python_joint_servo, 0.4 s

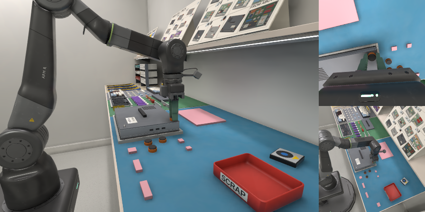R joints -6 26 81 0 72 -168, 539 -13 64, 1 0 -100, -10 -99 0, 24. Torso joints 257. Base. Camera 321 -582 256, 27 93 -24, 96 -29 -3
arm.servo_j([-0.113, 0.454, 1.421, -0.005, 1.260, -2.927])
arm.gripper.move(0.024)
torso.move(0.257)
base.move(0.000, 0.000, 0.000)

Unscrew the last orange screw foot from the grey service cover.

arm.servo_j([-0.111, 0.457, 1.417, 0.003, 1.270, -2.228])
arm.gripper.move(0.039)
